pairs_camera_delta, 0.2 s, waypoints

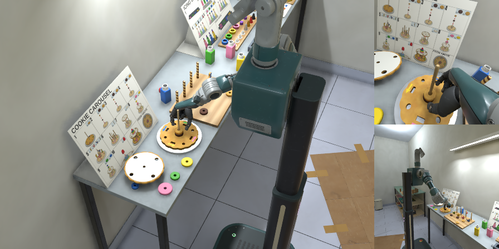R -31 2 2042, -17 90 39, -89 -31 32, 31, tips 15 15 125, 15 78 126, 6 43 73, -10 41 65, -22 40 58. Base. Camera 1530, -2 -70 -72

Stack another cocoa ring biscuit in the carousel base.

position x=+52 y=-48 z=+34 rotation rx=+0.0 ry=-0.4 rz=-0.2 grip=+3 thumb thumb_x=+0 thumb_y=-2 thumb_z=+0 index index_x=+0 index_y=+3 index_z=+0 middle middle_x=+0 middle_y=+0 middle_z=+0 ring ring_x=+0 ring_y=+0 ring_z=+1 little little_x=+1 little_y=-1 little_z=+2 | base forward=+0 left=+0 turn_left=+0.0
